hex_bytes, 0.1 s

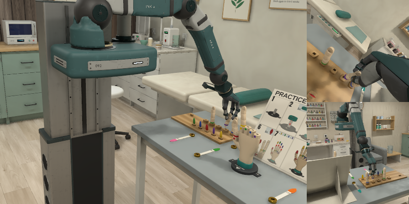R 378 490 1343, 0 100 0, 84 0 54, 11, tips 15 34 124, 21 59 126, 4 61 125. Base. Camera 587, 1 31 95, 100 -5 0

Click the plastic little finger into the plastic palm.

8007B9706800800800FFF800800800800800800800800800800800800
